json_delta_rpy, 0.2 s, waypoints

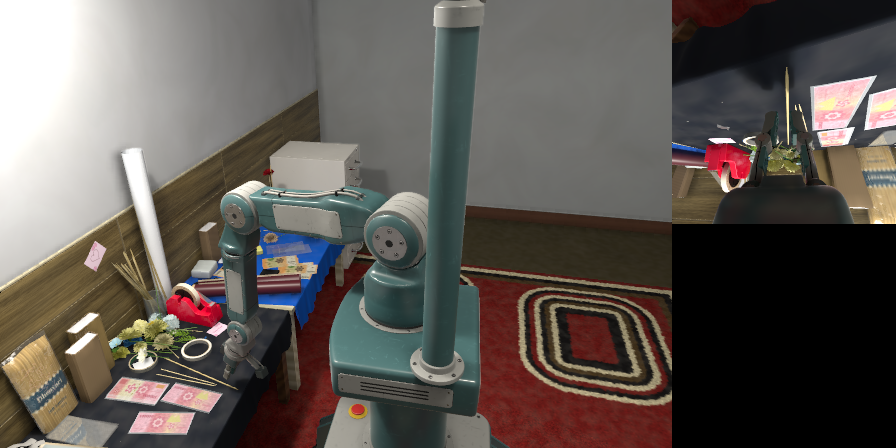R 513 -140 51, 39 -10 -92, 26 97 0, 12. Base. Camera -74 818 1034, 23 -86 -44, -97 -24 -4

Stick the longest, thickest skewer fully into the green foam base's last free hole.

{"arm": {"position": {"x": 9.6, "y": 0.9, "z": -23.3}, "rotation": {"roll": -0.4, "pitch": -0.2, "yaw": 0.0}}}
